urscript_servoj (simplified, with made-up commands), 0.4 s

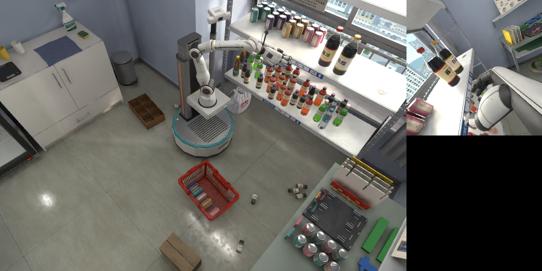R joints -34 -22 101 4 43 54, 462 390 1141, 8 91 -41, 98 -15 -14, 60, tips 21 26 176, 34 107 178, 9 107 177, -14 57 94, -30 56 85. Torso joints 201. Base. Camera 1251 -1132 2333, -44 40 -81, 67 74 1
servoj([-0.5986, -0.3844, 1.7603, 0.0664, 0.7504, 0.9444])
rq_move(143)
set_thumb([0.021, 0.026, 0.176])
set_index([0.034, 0.107, 0.178])
set_middle([0.009, 0.107, 0.177])
set_ring([-0.014, 0.057, 0.094])
set_little([-0.030, 0.056, 0.085])
set_torso([0.201])
set_base([0.000, 0.000, 0.0000])

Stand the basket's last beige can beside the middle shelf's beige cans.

servoj([-0.5580, -0.3611, 1.8158, -0.0643, 0.8087, 1.0770])
